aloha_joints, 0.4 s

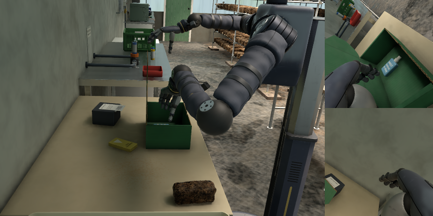R joints 49 83 -49 119 67 -33 26, 546 -317 1153, 38 19 -91, 86 29 42, 96, tips 15 -12 123, 21 106 124, 4 106 125, -13 107 122, -28 104 102. L joints 35 48 -60 127 48 -58 -10, 403 81 954, 21 3 -98, -27 96 -3, 91, tips 14 7 125, 21 -100 126, 4 -100 125, -13 -100 122, -28 -100 105. Torso joints 797. Base. Camera 196 1180 1406, 20 -91 -36, -97 -23 4
[0.612, 0.836, -1.047, 2.223, 0.836, -1.016, -0.167, 0.95, 0.014, 0.007, 0.125, 0.021, -0.100, 0.126, 0.004, -0.100, 0.125, -0.013, -0.100, 0.122, -0.028, -0.100, 0.105, 0.860, 1.457, -0.852, 2.071, 1.168, -0.574, 0.452, 1.00, 0.015, -0.012, 0.123, 0.021, 0.106, 0.124, 0.004, 0.106, 0.125, -0.013, 0.107, 0.122, -0.028, 0.104, 0.102, 0.797, 0.000, 0.000, 0.000]

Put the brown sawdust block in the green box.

[0.507, 1.195, -1.003, 2.292, 1.079, -0.767, -0.366, 0.95, 0.015, 0.007, 0.125, 0.021, -0.099, 0.126, 0.004, -0.100, 0.125, -0.013, -0.100, 0.122, -0.028, -0.100, 0.105, 0.860, 1.457, -0.852, 2.070, 1.167, -0.575, 0.452, 1.00, 0.015, -0.012, 0.123, 0.021, 0.106, 0.124, 0.004, 0.106, 0.125, -0.013, 0.107, 0.122, -0.028, 0.104, 0.102, 0.797, 0.000, 0.000, 0.000]
